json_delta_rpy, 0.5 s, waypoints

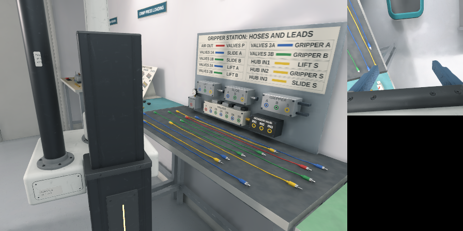R 443 -30 349, 0 0 -100, 0 100 0, 110. Base. Camera -672 73 408, 87 -40 -30, -41 -91 2

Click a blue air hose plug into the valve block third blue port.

{"arm": {"position": {"x": -0.4, "y": -1.7, "z": 0.7}, "rotation": {"roll": 0.0, "pitch": -0.1, "yaw": 0.0}}, "base": {"forward": -2.3, "left": 2.1, "turn_left": -11.7}}
